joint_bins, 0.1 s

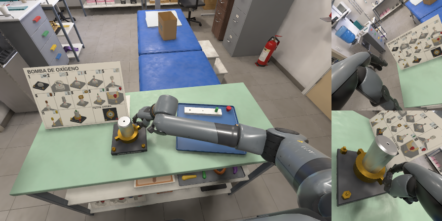R joints 40 35 -64 101 34 -52 27, 542 23 71, 0 -1 -100, 70 72 -1, 0, tips 36 77 95, 29 110 120, 6 40 65, -13 38 59. L joints -23 71 63 142 82 -104 44, 359 423 455, -1 0 -100, -95 -30 1, 96, tips 17 13 122, 29 -106 123, 6 -107 125, -18 -107 121. Torso joints 768. Base. Head -8 50. Camera 127 -9 678, 63 -9 -77, -14 -99 0

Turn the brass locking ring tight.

124 127 128 127 123 130 131 0 128 128 128 128 128 128 128 128 128 128 128 128 128 128 128 128 128 128 128 255 128 128 128 128 128 128 128 128 128 128 128 128 128 128 128 128 128 128
